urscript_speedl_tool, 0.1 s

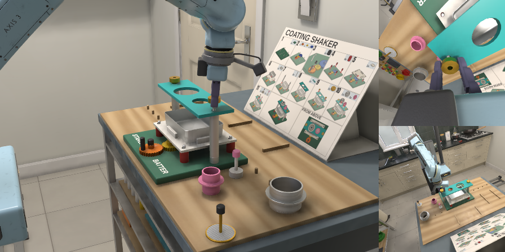R 49 317 921, -8 100 0, 5 0 100, 28. Camera 1367, -1 38 93, 100 2 0

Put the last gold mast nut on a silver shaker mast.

speedl(in_tool([-0.001, 0.001, 0.017, 0.00, 0.00, 0.00]), a=5)
rq_move(251)
